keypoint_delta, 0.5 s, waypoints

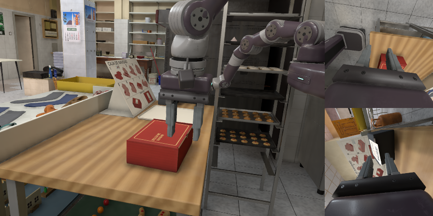R 165 259 1459, -91 35 22, 34 94 -8, 36. L 53 173 485, 2 100 9, -96 0 29, 43. Base. Camera 347, 1 25 97, 100 -4 0

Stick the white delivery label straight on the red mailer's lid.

R483502504500499502501499502 L501500501499499500499500500 B500500500
